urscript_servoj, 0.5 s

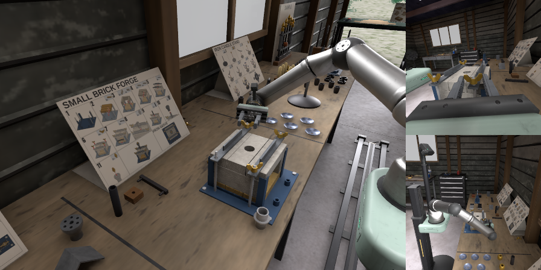R joints 53 72 40 82 32 97 -132, 512 -58 146, -23 97 6, 97 23 0, 43. Torso joints 518. Base. Camera 243 661 556, 45 -73 -52, -85 -53 0
servoj([0.9236, 1.2528, 0.7063, 1.4371, 0.5594, 1.6870, -2.3093])
rq_move(156)
set_torso([0.518])
set_base([0.000, 0.000, 0.0000])

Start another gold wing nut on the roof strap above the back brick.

servoj([0.9239, 1.2549, 0.7055, 1.4349, 0.5581, 1.6881, -2.3102])
rq_move(123)
set_base([0.000, 0.000, -0.0002])
